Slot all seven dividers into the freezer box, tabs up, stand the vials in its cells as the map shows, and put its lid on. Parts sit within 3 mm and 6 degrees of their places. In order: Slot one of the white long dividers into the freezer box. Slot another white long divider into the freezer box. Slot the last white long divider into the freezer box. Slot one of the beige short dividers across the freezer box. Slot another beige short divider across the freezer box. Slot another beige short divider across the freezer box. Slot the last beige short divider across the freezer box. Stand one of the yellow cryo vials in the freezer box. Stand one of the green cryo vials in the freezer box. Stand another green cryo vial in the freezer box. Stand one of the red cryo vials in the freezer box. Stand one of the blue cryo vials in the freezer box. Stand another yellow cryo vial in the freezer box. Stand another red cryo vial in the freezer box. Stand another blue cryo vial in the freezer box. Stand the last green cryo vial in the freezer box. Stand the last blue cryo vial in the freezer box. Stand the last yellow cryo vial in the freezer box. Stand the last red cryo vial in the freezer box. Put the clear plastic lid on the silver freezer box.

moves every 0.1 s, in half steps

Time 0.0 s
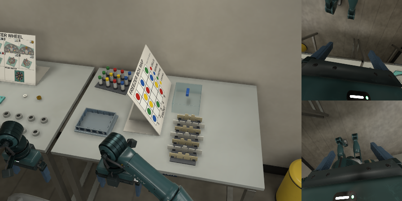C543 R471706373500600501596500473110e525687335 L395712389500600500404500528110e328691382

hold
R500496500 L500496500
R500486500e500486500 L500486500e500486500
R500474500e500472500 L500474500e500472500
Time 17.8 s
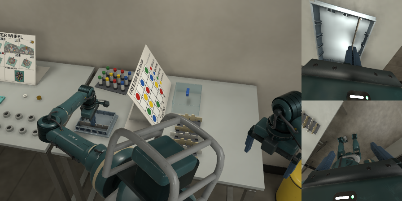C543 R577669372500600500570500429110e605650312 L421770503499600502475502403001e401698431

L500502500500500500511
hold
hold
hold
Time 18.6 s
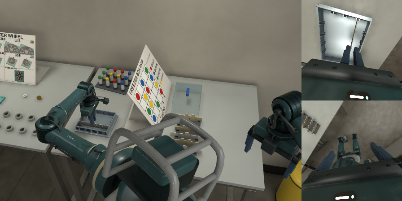C543 R577669372500600500570500428110e605650312 L421763502499600502475502403013e400697430

L517460456e478500465
L527482430e470502447
L535498412e470502439
L540502401499500499505e472500439
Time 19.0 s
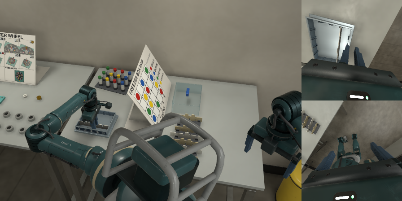C543 R577669372500600500570500428110e605650312 L427759487499600503475502403020e394697420

L547504399e477498440
L556504405e483496451
L568504416497498500500e492498476
L581504425e499502499
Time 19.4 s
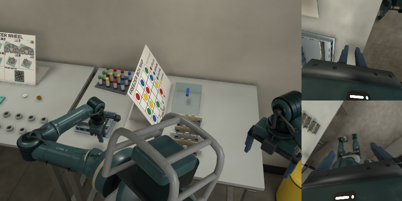C543 R577669372500600500570500428110e605649312 L440760467499600502476502403021e391697410

L591504437
L597504448499500499506
L600504460
L604504468500498500500
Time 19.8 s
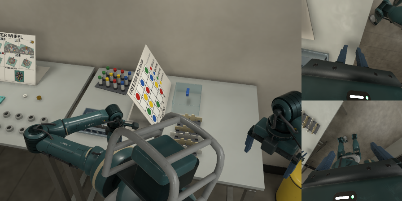C543 R577669372500600500570500428110e605649312 L460760457500600502476501403027e394697418

L591502476500498500497
L573502483
L565502489
L568500492
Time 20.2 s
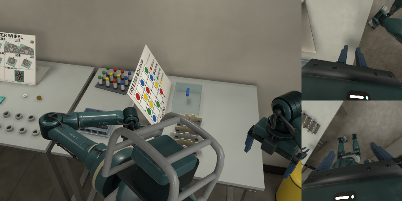C543 R577669372500600500570500428110e605649312 L476761453500600501477501403024e402697434

L582500494
L599502497
L609504503
L612502512
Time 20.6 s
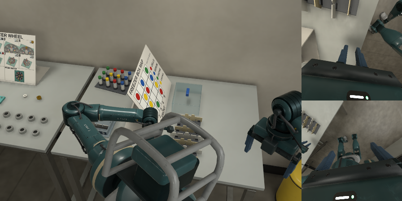C543 R577669372500600500570500428110e605649312 L497761453500600501477501403024e419699451

L607502523e606502563
L605502535501498499500e601496550
L597500549
L589500563
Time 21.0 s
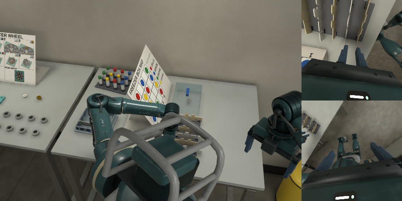C543 R577669372500600500570500428110e605650312 L518762461500600501478501402024e441699462

L580502575499500499500
L574502582
L564502578
L553502566
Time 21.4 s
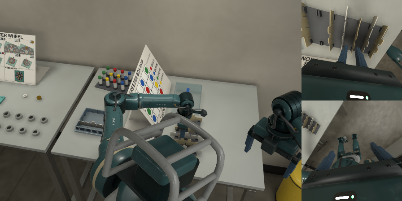C543 R577669372500600500570500428110e605650312 L534762477500600500478500402024e458700465

L539502550
L525500534
L512500519
hold
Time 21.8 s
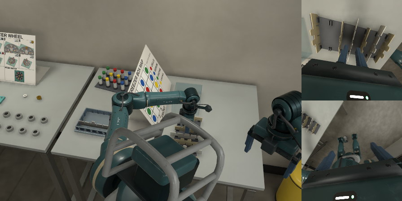C543 R577669372500600500570500429110e605650312 L539763483500600500478500402024e466700466

hold
hold
hold
L497512500499498499500
L497526500
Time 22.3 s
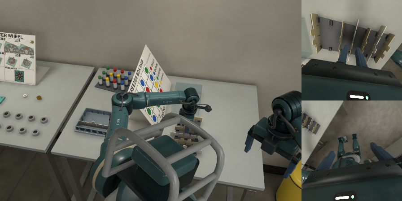C543 R577669372500600500570500428110e605650312 L539763483501600500479500402024e465701466

L499536499e503506500
L500538500
L500528500501500499500
L500520500
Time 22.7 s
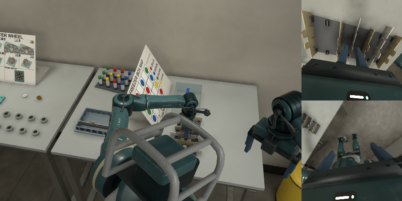C543 R577669372500600500570500428110e605649312 L538770483501600500479500402024e466702466

L500510500
hold
hold
L500500500500500500476
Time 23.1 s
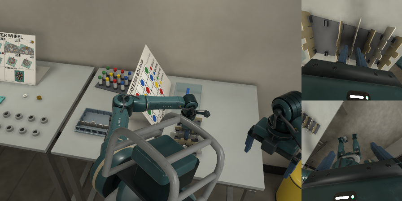C543 R577669372500600500570500428110e605649312 L538772483501600500479501402024e466703466

hold
hold
hold
hold
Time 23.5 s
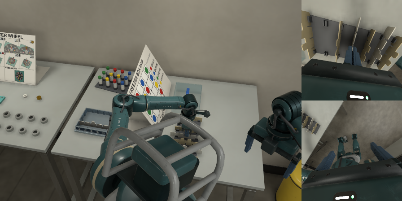C543 R577669372500600500570500428110e605649312 L538772483501600500479500402002e466703466

hold
hold
hold
L500478500
L499456499
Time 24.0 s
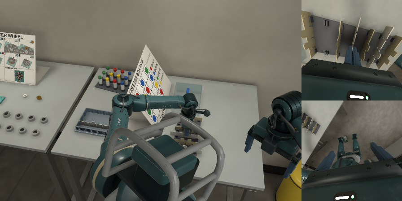C543 R577669372500600500570500428110e605649312 L538769483501600500479501402001e465703466

L498438490
L495436473
L488454445
L480478419
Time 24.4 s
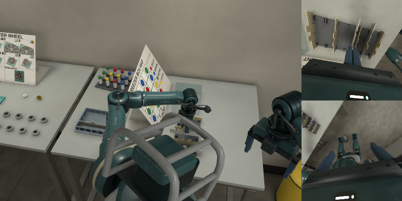C543 R577669372500600500570500428110e605649312 L536758475501600501479501402001e462698466

L474494405
L464498404500502500500
L442500416
L419500438
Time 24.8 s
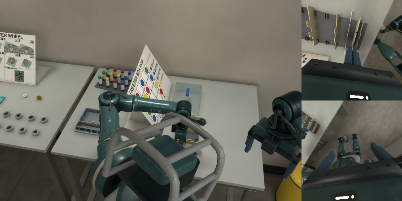C543 R577669372500600500570500428110e605649312 L527757456502600501478501402001e453698465

L400500461499500501500
L390500480
L388500494
L385502503
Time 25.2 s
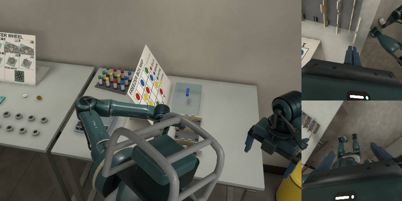C543 R577669372500600500570500428110e605649312 L504757453502600501478501402001e431698458

L387502510499502501500
L387500515
L390498518
Re499500501 L399500518499500501500e424504418
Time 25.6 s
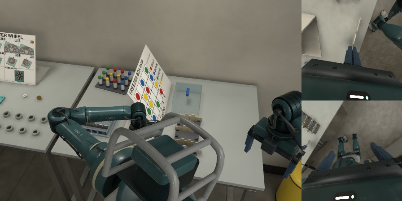C543 R577669372500600500570500428110e605649312 L480757456501600501477501403001e409697441

L417500516e444508431
L435500514
L435500516
L424500520
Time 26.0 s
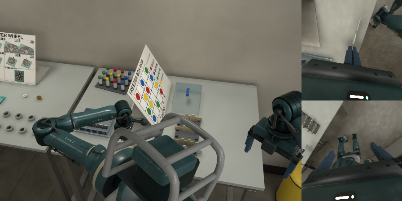C543 R577669372500600500570500428110e605650312 L465757460501600501477501403001e398698428

L409500524e465502429
L396500529e469502430
L392500534500502500500e477502437
L395500536e484504450
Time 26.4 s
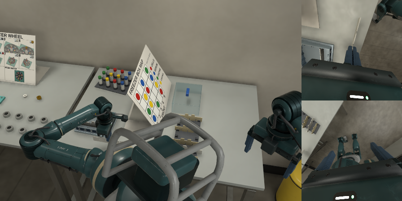C543 R577669372500600500570500428110e605650312 L444757466501600501476501403001e392698413

L400498543e489502465
L401498550e495496485
L407500561e502498504
L422500572e508502527
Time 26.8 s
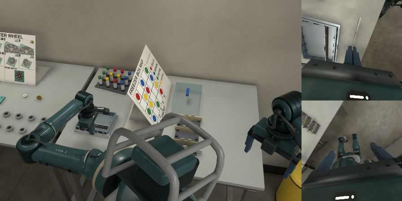C543 R577669372500600500570500429110e605650312 L423756478501600501476501403001e390699409

L448498588e517498555
L477498598501502501500e530500577
L505498606e541500593
L521498607e552498597
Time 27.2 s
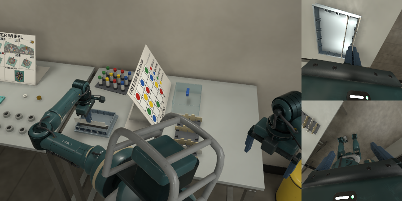C543 R577669372500600500570500428110e605650312 L419756499500600501475501403001e396699423

L524506591e551498583
L519516567
L513522539
L506522517
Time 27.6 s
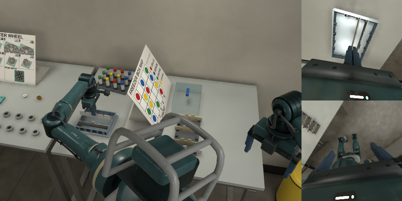C543 R577669372500600500570500428110e605650312 L422760511500600501475501403001e405698437

L502514504
hold
hold
L503500500
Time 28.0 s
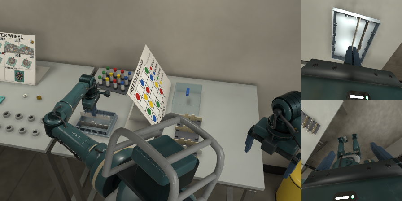C543 R577669372500600500570500428110e605650312 L422761511500600501475501403001e405698437

hold
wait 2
L500502500
L501504501
L501508501
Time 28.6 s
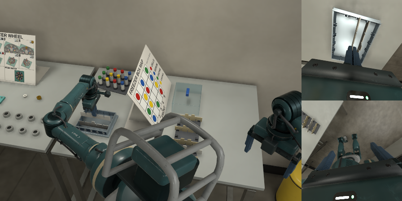C543 R577669372500600500570500428110e605650312 L422761511500600501475501403001e405698437

L501510501
L499510501
L497510500
L499512499
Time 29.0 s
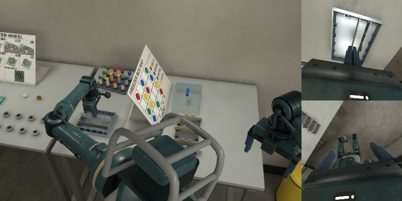C543 R577669372500600500570500428110e605650312 L422763511500600501475501403001e405698438

L500512500
L500512500
L500512500
L500512500
